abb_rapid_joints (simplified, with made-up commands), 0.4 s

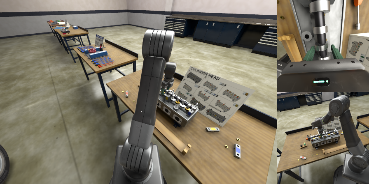R joints 19 40 78 0 60 123, 546 -241 154, 2 -1 -100, 61 -79 2, 56. Torso joints 453. Base. Camera -84 -3 703, 75 -1 -66, -2 -100 0
MoveAbsJ [19.4,40.2,78.4,-0.2,60.0,122.8], v10, fine, tool0;
g_MoveTo 56.5;
Set_torso [453.4];
Set_base [0.0,0.0,0.0];

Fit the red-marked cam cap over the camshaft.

MoveAbsJ [18.1,35.5,75.4,-0.1,67.6,122.5], v200, fine, tool0;
Set_base [-0.1,0.0,0.0];
